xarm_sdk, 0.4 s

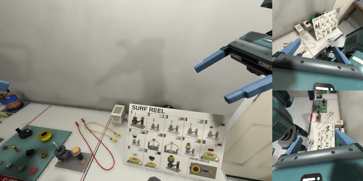R 362 -137 472, -10 76 -64, 97 21 10, 110. L 215 285 476, 49 -54 -68, -74 -67 0, 110. Base. Camera 117 13 591, 82 12 -56, 15 -99 0
right.set_servo_cartesian([362.0, -136.6, 472.1, 170.9, -49.6, 109.4])
right.set_gripper_position(850)
left.set_servo_cartesian([215.5, 285.2, 476.2, -179.7, -47.2, -48.2])
left.set_gripper_position(850)
base.move(0.0, 0.0, 0.0)

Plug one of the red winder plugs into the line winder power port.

right.set_servo_cartesian([347.2, -168.5, 435.8, 170.4, -47.7, 108.3])
right.set_gripper_position(502)
left.set_servo_cartesian([259.0, 266.1, 464.0, -186.7, -48.8, -51.8])
left.set_gripper_position(502)
base.move(0.3, 0.0, 0.0)
